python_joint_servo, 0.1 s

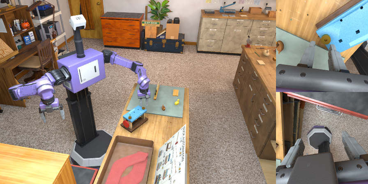R joints 144 85 60 99 -22 -147 109, 418 -483 332, 0 0 -100, -57 -82 0, 94. L joints 74 28 112 77 -64 -126 -135, 585 146 154, 0 2 -100, -71 -71 -2, 34. Torso joints 801. Base. Camera 1397 -844 1130, -55 62 -56, 75 66 -1
right.servo_j([2.512, 1.478, 1.044, 1.730, -0.380, -2.570, 1.904])
right.gripper.move(0.094)
left.servo_j([1.288, 0.486, 1.954, 1.350, -1.113, -2.202, -2.362])
left.gripper.move(0.034)
torso.move(0.801)
base.move(0.000, 0.000, 0.000)

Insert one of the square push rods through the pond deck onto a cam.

right.servo_j([2.511, 1.478, 1.044, 1.730, -0.380, -2.569, 1.904])
left.servo_j([1.257, 0.690, 1.958, 1.519, -1.073, -2.184, -2.228])
left.gripper.move(0.028)
